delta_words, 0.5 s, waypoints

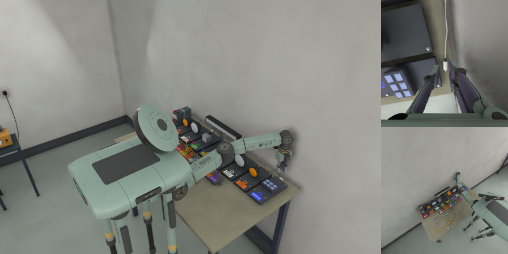R 548 1221 1377, 3 100 2, 91 -3 42, 20. Base. Camera 1301, -1 55 84, 100 1 0

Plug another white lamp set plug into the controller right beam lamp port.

R right 4 down 21 away 2 tipaway 0 B500500500
